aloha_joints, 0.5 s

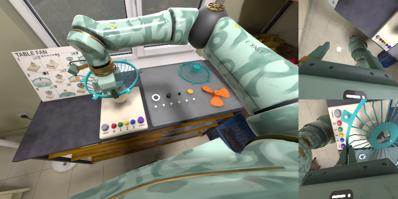R joints 106 8 -93 95 -116 107 -40, 427 29 236, -1 -1 -100, 100 3 -1, 5. L joints 31 126 -8 121 162 -106 70, 305 417 386, 0 -1 -100, 28 -96 0, 110. Torso joints 311. Base. Head -18 55. Camera 145 -23 556, 55 -18 -82, -32 -95 0
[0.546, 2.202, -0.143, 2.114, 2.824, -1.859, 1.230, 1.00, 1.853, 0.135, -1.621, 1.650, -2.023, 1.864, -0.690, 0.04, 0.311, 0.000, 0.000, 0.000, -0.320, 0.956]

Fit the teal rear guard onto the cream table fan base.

[0.546, 2.202, -0.143, 2.114, 2.824, -1.859, 1.230, 1.00, 1.815, 0.137, -1.642, 1.659, -2.049, 1.828, -0.665, 0.00, 0.311, 0.000, 0.000, 0.000, -0.320, 0.956]
